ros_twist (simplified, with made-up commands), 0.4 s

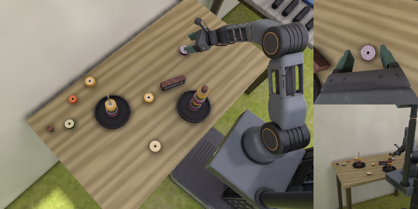R 571 -235 75, 67 27 -69, 37 -93 -1, 69. Base. Camera 332 453 1000, 17 -33 -93, -78 -62 8

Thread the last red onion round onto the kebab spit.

twist: {linear: {x: 0.026, y: 0.008, z: -0.085}, angular: {x: 0.00, y: 0.00, z: 0.00}}
gripper: {position: 0.069}
cmd_vel: {linear: {x: 0.000, y: 0.000}, angular: {z: 0.000}}
